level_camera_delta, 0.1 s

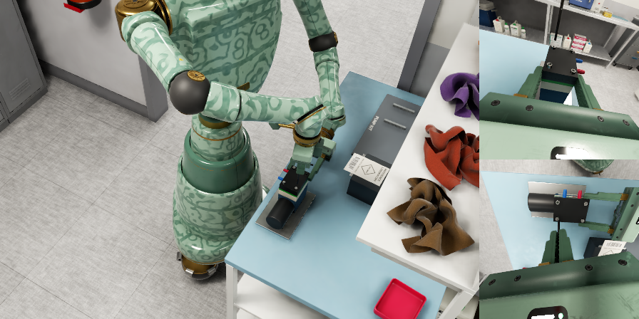R 173 1093 868, 0 100 0, 24 0 97, 3. L 188 1194 935, -49 26 -83, -86 0 51, 56. Base. Camera 1296, 1 77 63, 100 -1 0

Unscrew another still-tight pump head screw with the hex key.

R497500496500557500497 L501500500500499500490 B500500500
